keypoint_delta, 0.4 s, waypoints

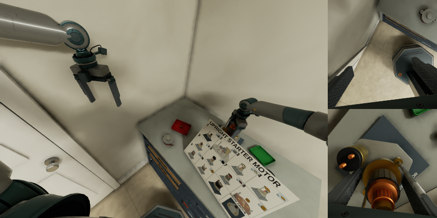R 477 658 466, 0 100 0, -23 0 -97, 88. L -274 319 399, 0 100 0, 98 0 -21, 128. Base. Camera 1609, 0 68 73, 100 0 0

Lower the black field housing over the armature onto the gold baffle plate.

R502365497500500500500501500 L500500500500500500500500500 B500500500
